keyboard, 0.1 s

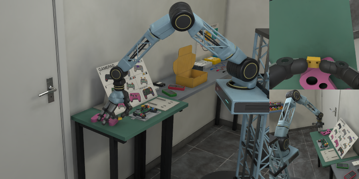R -85 835 1841, 0 100 0, -85 0 -53, 18, tips 0 -23 158, 30 116 164, 0 19 160, -30 116 164. Camera 1683, 0 34 94, 100 -1 0

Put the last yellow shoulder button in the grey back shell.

> d12 r4 w21 q3 x15 index 0 -1 0 ring 0 -1 1
